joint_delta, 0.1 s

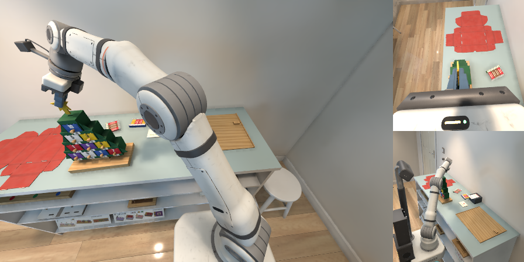R joints -48 28 58 28 67 -50, 445 576 339, -3 62 -79, 100 6 1, 4. Torso joints 408. Base. Camera 5 142 584, 72 -7 -69, -9 -100 0

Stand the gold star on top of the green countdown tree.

R500501505499492502497 B500500500
